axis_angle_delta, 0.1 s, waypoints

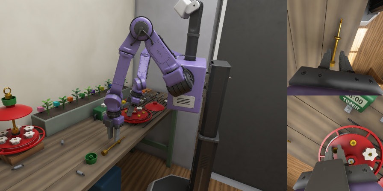R 382 49 866, 26 15 -95, 50 -86 0, 16. L 355 331 861, 0 0 -100, -98 20 0, 28. Base. Camera -5 1071 1381, 26 -91 -33, -95 -30 5

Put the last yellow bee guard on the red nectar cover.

right position: 0.0 0.0 -0.1; rotation: -0.10 0.12 -0.99 0.8; gripper: 0.0
left position: 0.0 0.0 0.0; rotation: -0.06 0.24 -0.97 0.5
base: 0.0 0.0 0.0
